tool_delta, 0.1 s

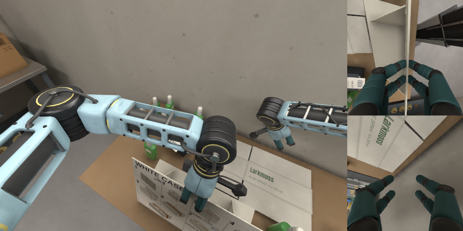R 427 537 347, 57 82 8, -14 0 99, 43, tips 19 -30 131, 19 30 131, -19 30 131, -19 -30 132. L 57 457 114, -9 98 -17, -47 -20 -86, 0, tips 19 10 129, 19 -3 129, -19 -3 129, -19 10 130. Base. Head 0 49. Camera 741, 0 75 66, 100 0 0

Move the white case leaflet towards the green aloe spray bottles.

R500500500500500500500t500500500i500500500m500499500r500501500 L500526466499500500500t500482491i500526482m500526482r500472483 E500500
